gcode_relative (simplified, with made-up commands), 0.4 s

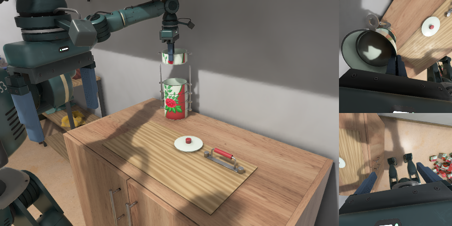R 352 17 383, 0 0 -100, 0 -100 0, 110. L 215 739 306, 0 1 -100, 15 -99 -1, 4. Base. Camera 656 -242 553, -38 82 -43, 91 41 -3

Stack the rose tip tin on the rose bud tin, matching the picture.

T2 G91 G1 X-2.4 Y1.7 Z-44.4 A0.1 B0.0 C-0.5 S0.0
